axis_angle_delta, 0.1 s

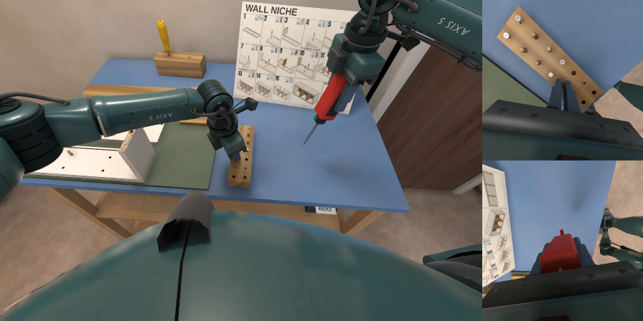R 462 -300 1011, 0 1 -100, -100 0 0, 42. L 468 -65 847, 5 -19 -98, -97 -26 0, 6. Base. Head -11 54. Camera 101 -14 1331, 58 -11 -81, -18 -98 0

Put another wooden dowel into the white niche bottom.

right position: 0.0 0.0 0.1; gripper: 3.2
left position: 0.0 0.0 0.7; rotation: -0.60 -0.66 0.44 0.1; gripper: 0.0
base: 0.0 0.0 0.0
